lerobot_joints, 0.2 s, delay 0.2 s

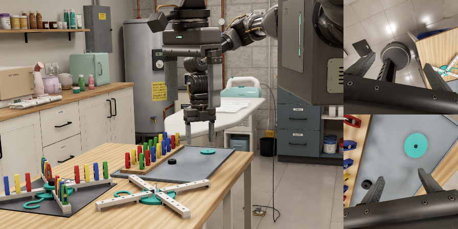R joints 85 81 -114 109 -62 -10 6, 340 -539 76, 1 0 -100, -95 -32 -1, 76. L joints 137 48 -120 136 -73 26 -150, 383 311 355, 0 0 -100, 60 -80 0, 110. Torso joints 837. Base. Camera 400 1124 469, 2 -98 -17, -100 -2 -3
{"right_j1.pos": 84.6, "right_j2.pos": 81.4, "right_j3.pos": -113.7, "right_j4.pos": 109.1, "right_j5.pos": -62.1, "right_j6.pos": -9.9, "right_j7.pos": 6.5, "right_grip.pos": 69, "left_j1.pos": 136.8, "left_j2.pos": 47.9, "left_j3.pos": -120.1, "left_j4.pos": 135.8, "left_j5.pos": -72.9, "left_j6.pos": 25.6, "left_j7.pos": -149.6, "left_grip.pos": 100, "t1.pos": 836.7, "forward.pos": 0.0, "left.pos": 0.0, "turn_left.pos": 0.0}

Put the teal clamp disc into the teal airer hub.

{"right_j1.pos": 81.1, "right_j2.pos": 86.7, "right_j3.pos": -114.7, "right_j4.pos": 101.7, "right_j5.pos": -56.8, "right_j6.pos": -7.1, "right_j7.pos": -15.7, "right_grip.pos": 69, "left_j1.pos": 136.7, "left_j2.pos": 47.9, "left_j3.pos": -120.1, "left_j4.pos": 135.7, "left_j5.pos": -72.9, "left_j6.pos": 25.6, "left_j7.pos": -149.8, "left_grip.pos": 100, "t1.pos": 836.7, "forward.pos": 0.0, "left.pos": 0.0, "turn_left.pos": 0.0}
